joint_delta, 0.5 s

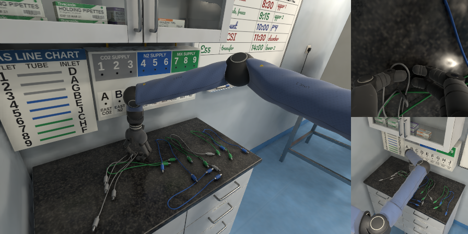R joints 100 22 -124 64 -66 21 -64, 975 -237 2, 0 0 -100, -95 -31 -1, 11, tips 0 -17 158, 15 16 160, -15 16 160. Torso joints 683. Base. Camera 412 258 644, 50 -73 -47, -80 -59 7

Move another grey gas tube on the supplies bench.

R499500500499501499500490t500507501i500492501m500492501 B500500500
